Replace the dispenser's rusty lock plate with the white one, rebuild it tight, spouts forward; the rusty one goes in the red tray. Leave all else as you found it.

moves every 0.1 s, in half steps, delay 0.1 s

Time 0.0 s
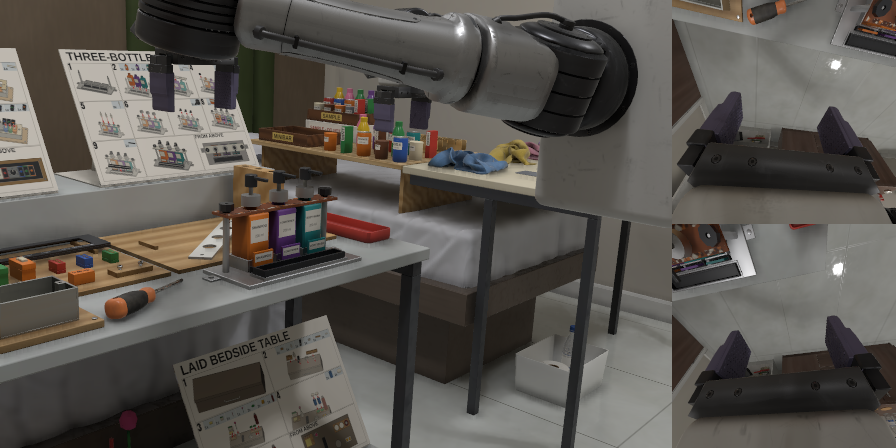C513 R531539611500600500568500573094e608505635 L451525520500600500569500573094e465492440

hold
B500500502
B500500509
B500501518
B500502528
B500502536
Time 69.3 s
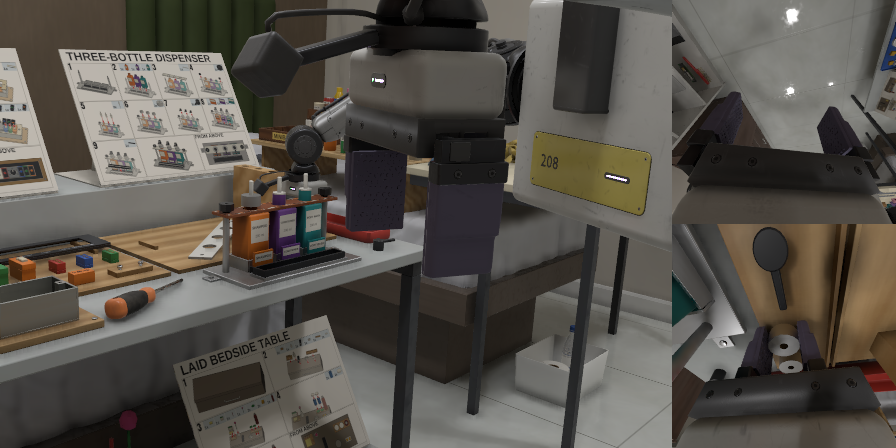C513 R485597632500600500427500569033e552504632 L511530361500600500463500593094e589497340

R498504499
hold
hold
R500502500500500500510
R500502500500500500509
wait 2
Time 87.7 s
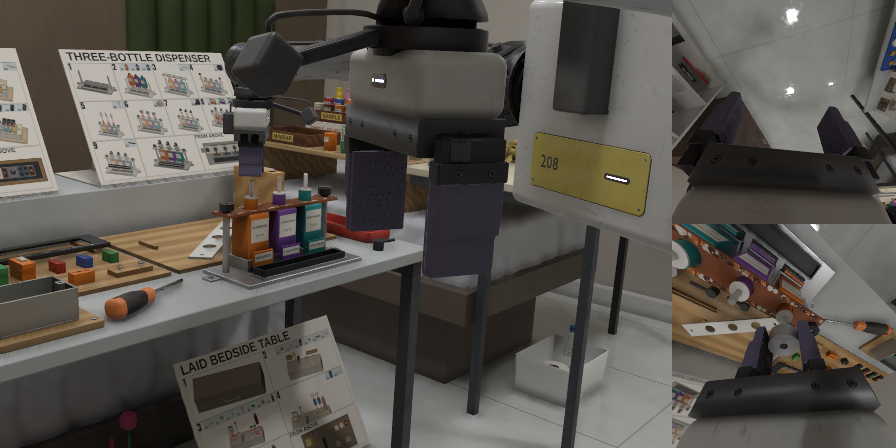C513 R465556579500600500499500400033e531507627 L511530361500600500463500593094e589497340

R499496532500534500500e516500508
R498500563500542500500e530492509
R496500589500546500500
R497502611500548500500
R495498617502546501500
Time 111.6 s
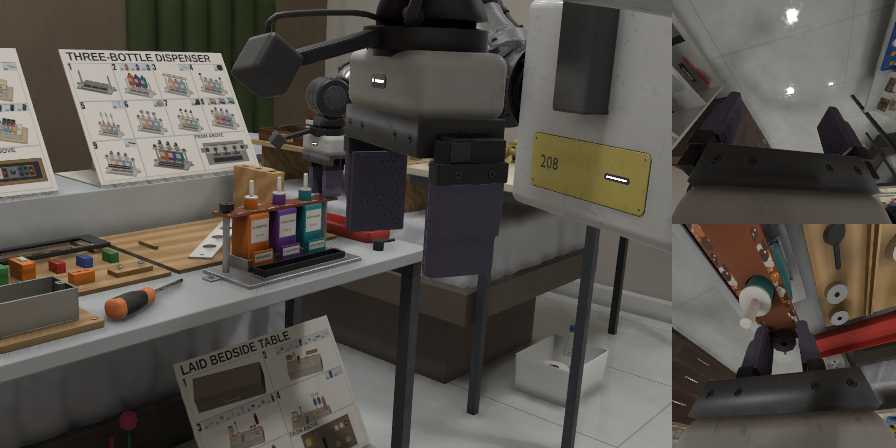C513 R497571613500600500453500588032e566485629 L511530361500600500463500593094e589497340

R500500500500618500500
R500500500500618500500
R500500500500618500500e497494498
R500500500500618500500
R500498500500618500500
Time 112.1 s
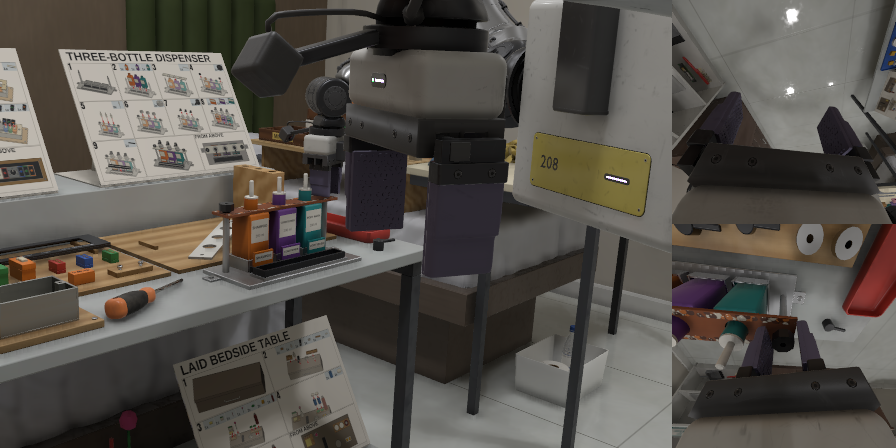C513 R497571613500600500563500578032e565483628 L511530361500600500463500593094e589497340

R500498500500618500500
R500500500500616500500e498494499
R500502500500616500500
R500502500500618500500
R500500500500618500500
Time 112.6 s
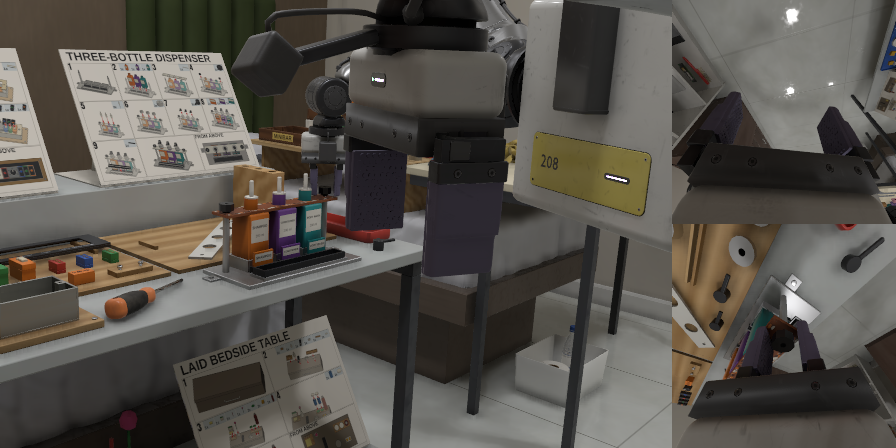C513 R497572613500600500599500484032e563480627 L511530361500600500463500593094e589497340

R500498500500610500468e495494497
R500500500500570500500
hold
R500500500500504500500
hold
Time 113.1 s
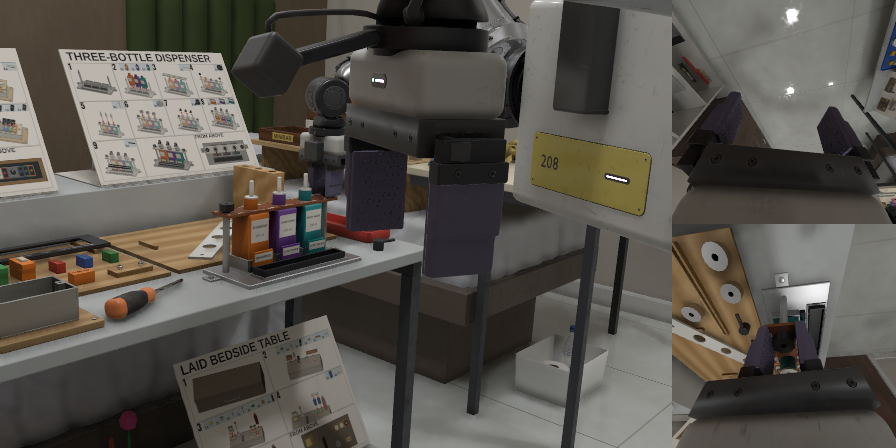C513 R497571613500600500577500437024e563479627 L511530361500600500463500593094e589497340

hold
hold
hold
R501498498500452500500
R501498498500406500500
R501498498500384500500
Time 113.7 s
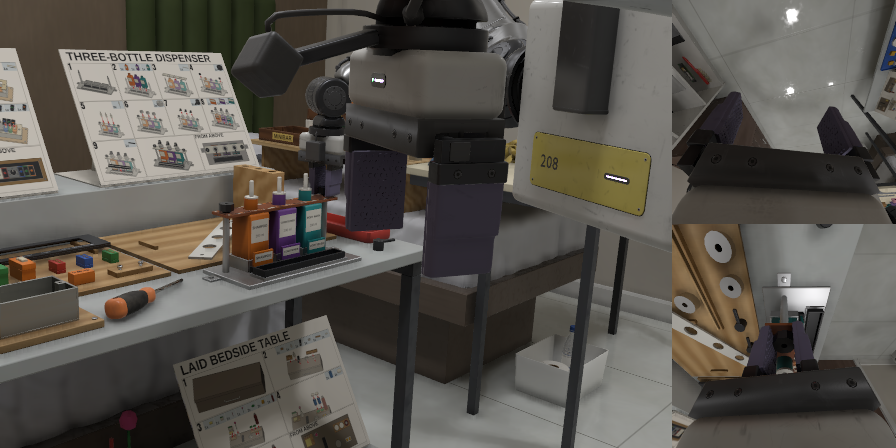C513 R497571613500600500593500464023e563480627 L511530361500600500463500593094e589497340

R501498498500382500500e507512504
R501498498500380500500
R501498498500380500500
R503498499500382500500e508510503
R503498499500382500500
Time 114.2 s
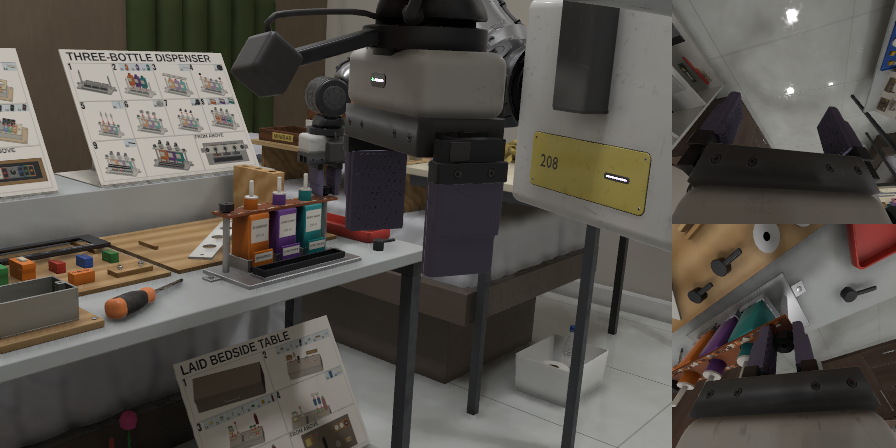C513 R496571613500600500578500563023e564482628 L511530361500600500463500593094e589497340

R503498499500382500500
R503498499500380500500
R503498499501380498500e507512504
R504498500501382498500
R504498500500382500500
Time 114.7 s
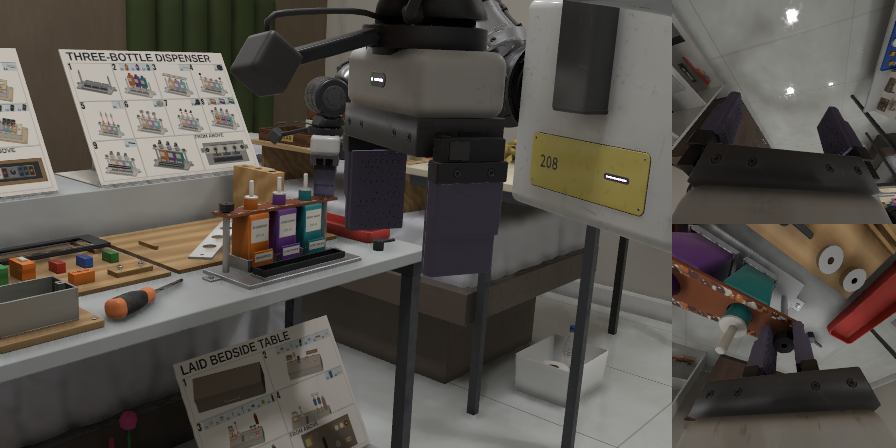C513 R496571613500600500483500599023e566485629 L511530361500600500463500593094e589497340

R504498500500382500500
R503498502501380498500e503508502
R503498502501380498500
R503498502500380500500
R503498502500382500500e506508501
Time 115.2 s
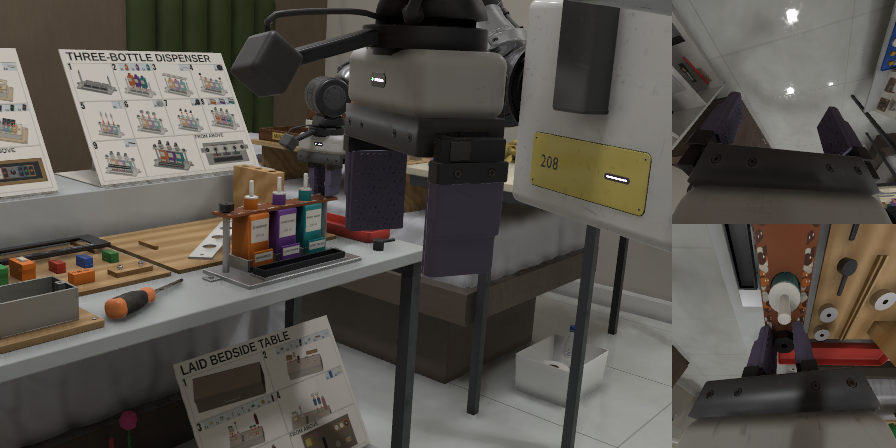C513 R496571613500600500406500533023e566486629 L511530361500600500463500593094e589497340

R503498502500382500500
R502498504500382500500
R501498503500384500500
R501498503500382500500e503508502
R501498503500382500500
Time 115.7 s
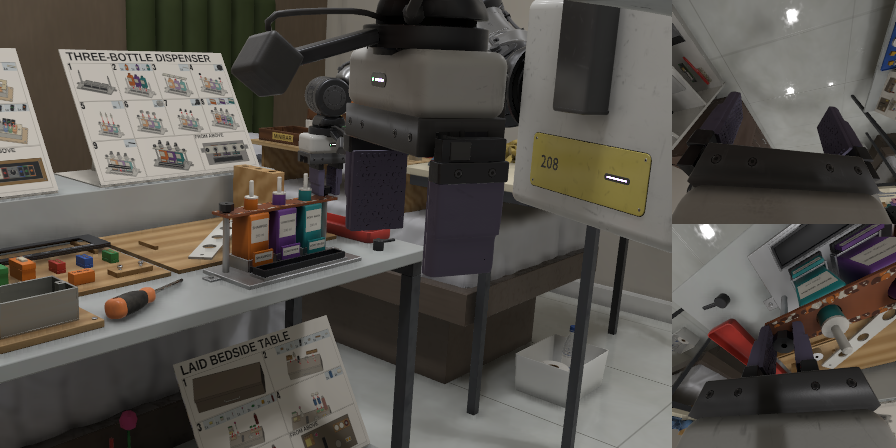C513 R497571613501600500425500434023e567488630 L511530361500600500463500593094e589497340

R501498503500382500500
R501498503499382502500e506508501
R499498502499390502510
R500498500500430500509
R500498500500472500500
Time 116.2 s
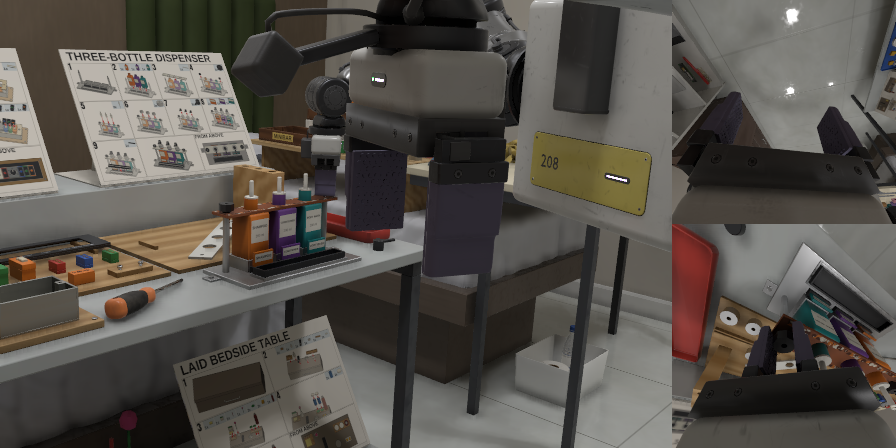C513 R497571613501600501508501400028e568489630 L511530361500600500463500593094e589497340

R500500500
R500502500497508501500
R500500500500548500500
R500500500500592500500e500498500
R500500500500614500500
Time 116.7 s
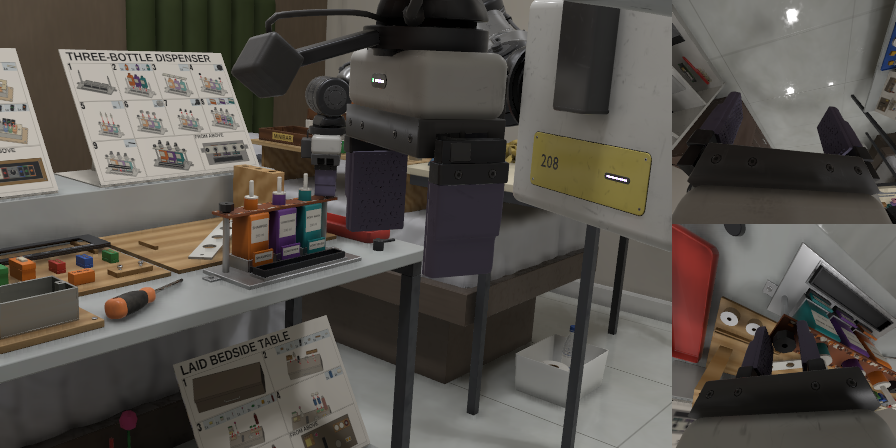C513 R497571613500600500477500403032e568489630 L511530361500600500463500593094e589497340

R500500500500618500500
R500500500500620500500e497496498
R500500500500620500500
R500500500500618500500
R500500500500618500500e498496499
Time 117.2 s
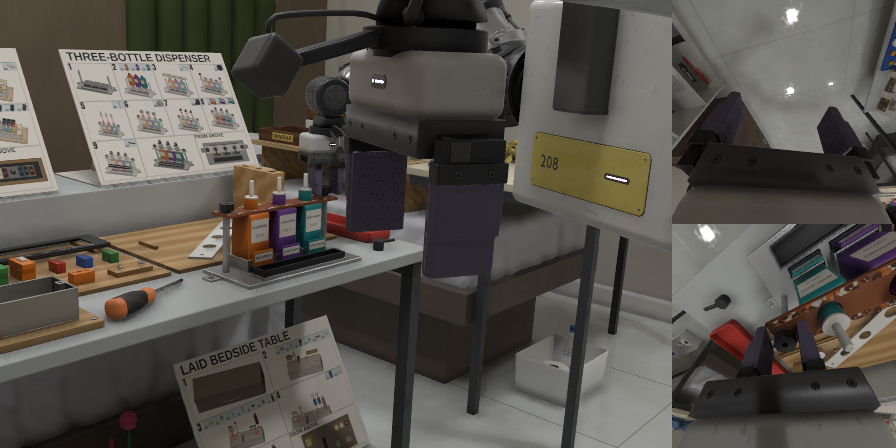C513 R497571613500600500404500473032e567487629 L511530361500600500463500593094e589497340

R500500500500618500500
R500500500500618500500
R500500500501620498500
R500500500501620498500e494496499
R500500500500618500500
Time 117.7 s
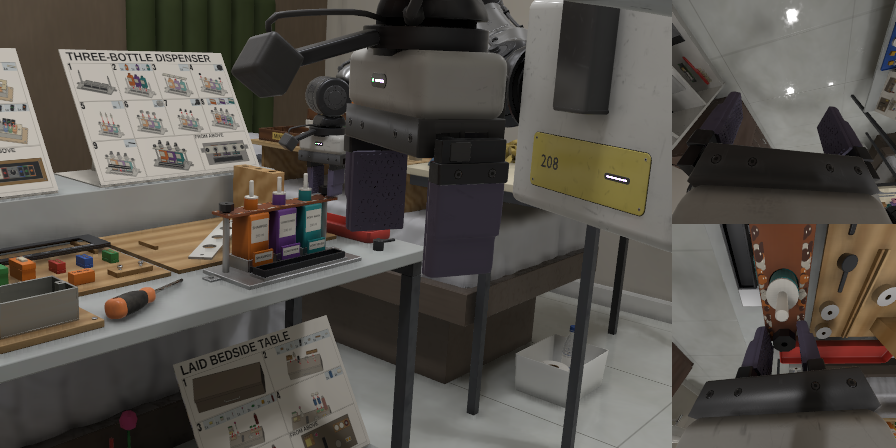C513 R497571613501600500430500572032e566485629 L511530361500600500463500593094e589497340

R500500500500618500500
R500498500500620500500e498494499
R500500500500620500500
R500500500500618500500
R500500500500618500500
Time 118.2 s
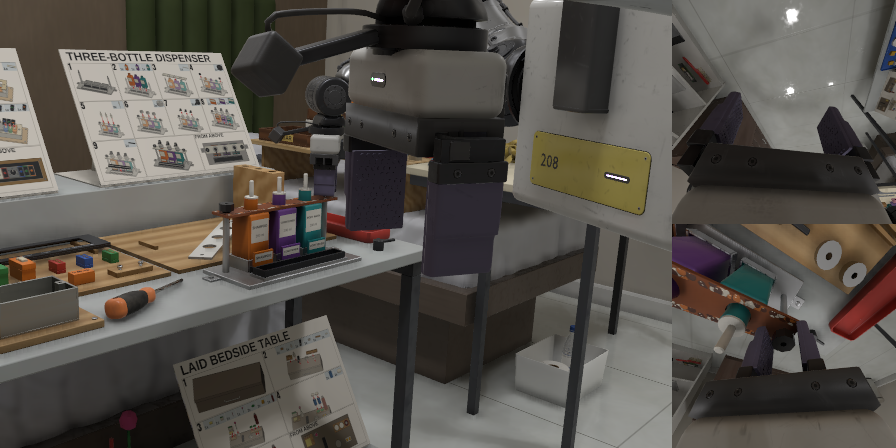C513 R497571613500600500529500596032e565483628 L511530361500600500463500593094e589497340

R500500500500620500500e495494497
R500500500500620500500
R500500500500618500500
R500500500500610500468e497492498
R500500500500572500500
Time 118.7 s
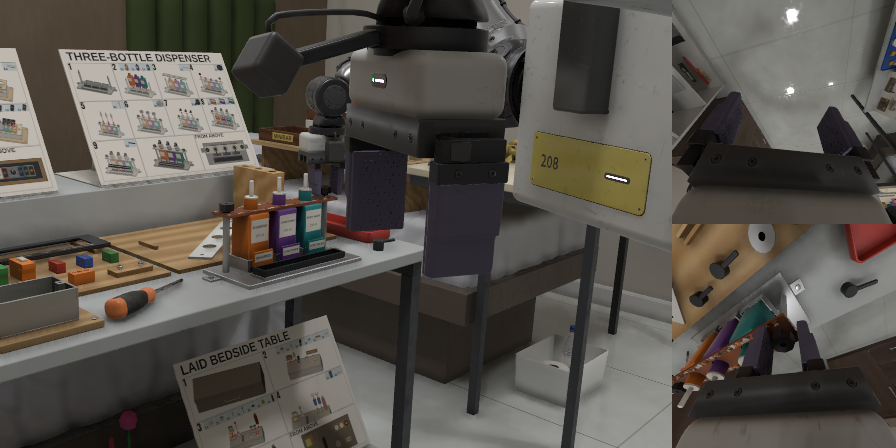C513 R497571613500600500597500522032e564481628 L511530361500600500463500593094e589497340

R500500500500528500500
hold
hold
hold
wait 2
R502498501500454500500
